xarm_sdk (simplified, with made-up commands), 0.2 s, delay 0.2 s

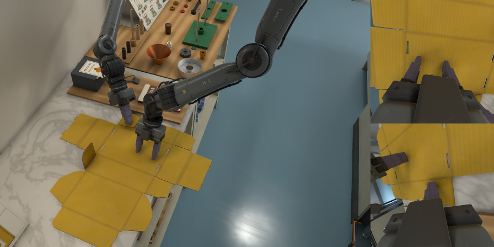R 397 -141 29, 26 52 -81, 20 -85 -48, 0. L 468 6 19, 34 5 -94, 15 -99 0, 56. Base. Camera 1053 523 1078, -56 -35 -75, -57 82 5
right.set_servo_cartesian([396.5, -141.5, 29.3, -149.4, -19.1, 2.1])
right.set_gripper_position(0)
left.set_servo_cartesian([467.9, 6.3, 18.7, -180.0, -20.3, 8.6])
left.set_gripper_position(506)
base.move(0.0, 0.0, 0.0)

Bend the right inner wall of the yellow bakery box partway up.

right.set_servo_cartesian([405.9, -189.4, 74.3, -165.5, -21.3, 7.7])
right.set_gripper_position(4)
left.set_servo_cartesian([464.9, 6.0, 9.9, -180.1, -20.2, 8.6])
base.move(-0.1, 0.1, 0.0)
